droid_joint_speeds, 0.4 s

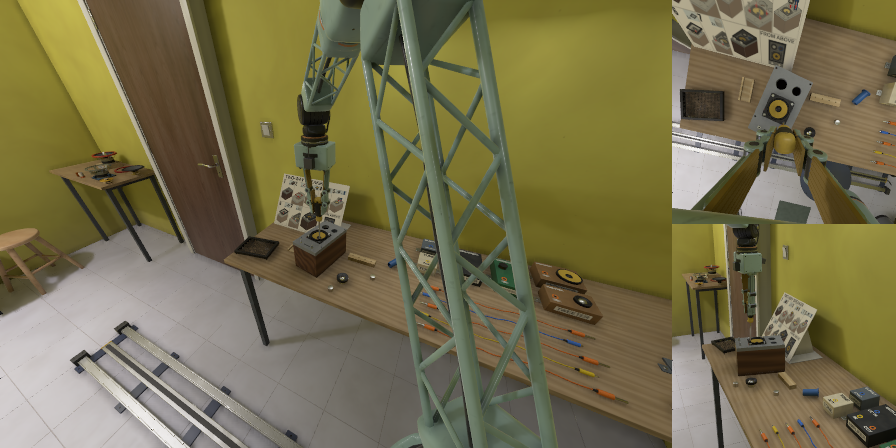R joints 5 28 94 0 59 39, 793 -71 311, 0 0 -100, -69 -72 1, 31. Torso joints 31. Base. Head -24 32. Camera 62 174 722, 77 -34 -54, -40 -92 0

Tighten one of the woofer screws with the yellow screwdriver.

[0.00, 0.00, 0.00, 0.00, 0.00, 1.53, 0.87, 0.000, 0.000, 0.000, 0.000, 0.00, 0.00]
